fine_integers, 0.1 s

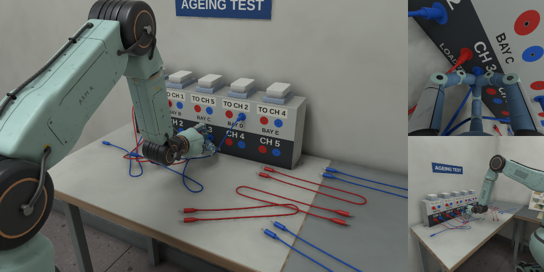R 633 149 54, 94 13 -30, 26 -84 47, 1, tips 0 -9 133, 5 3 130, -9 6 133. Base. Camera -154 -468 546, 71 56 -43, 61 -79 -3
63267,14915,5432,22416,7591,17010,98,0,-900,13287,471,312,13039,-868,646,13324,0,0,0

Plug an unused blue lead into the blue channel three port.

63138,14794,5623,22363,7516,17089,704,0,816,12021,-1092,-626,11511,1189,-687,11374,33,6,-1
